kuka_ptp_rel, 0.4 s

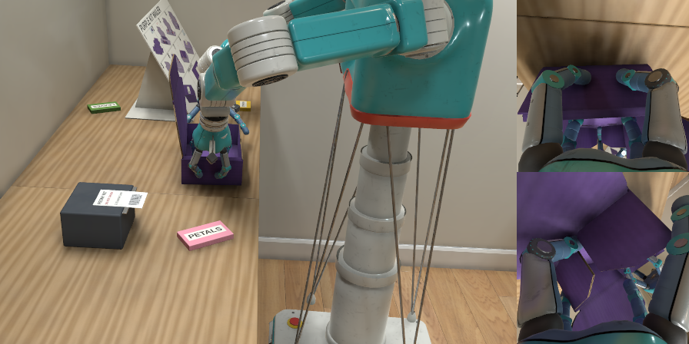R joints 51 39 -69 85 -70 44 115, 437 -43 841, -9 76 -64, -5 64 77, 72, tips 0 -37 123, 87 0 115, 0 48 123, -72 0 123. L joints 77 52 -99 108 -103 44 127, 419 153 840, 9 -28 -96, 63 76 -16, 49, tips 0 29 122, 27 0 121, 0 -34 123, -32 0 122. Torso joints 481. Base. Camera 282 1343 1433, 2 -89 -45, -100 -5 6

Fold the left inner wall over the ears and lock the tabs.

R: PTP_REL {A1 0.07, A2 0.02, A3 0.08, A4 -0.07, A5 0.12, A6 0.11, A7 -0.05}
R: GRIP(89.7)
R: SET_thumb({thumb_x 0.0, thumb_y -13.2, thumb_z -1.1})
R: SET_index({index_x -1.6, index_y 0.0, index_z 2.2})
R: SET_ring({ring_x -1.8, ring_y 0.0, ring_z -1.2})
L: PTP_REL {A1 3.76, A2 -4.23, A3 -2.46, A4 -1.41, A5 0.10, A6 5.69, A7 4.03}
L: GRIP(32.3)
L: SET_thumb({thumb_x 0.0, thumb_y -3.0, thumb_z -1.1})
L: SET_index({index_x -4.7, index_y 0.0, index_z -3.0})
L: SET_middle({middle_x 0.0, middle_y 4.5, middle_z -2.6})
L: SET_ring({ring_x 5.1, ring_y 0.0, ring_z -2.6})
SET_torso({t1 -1.0})
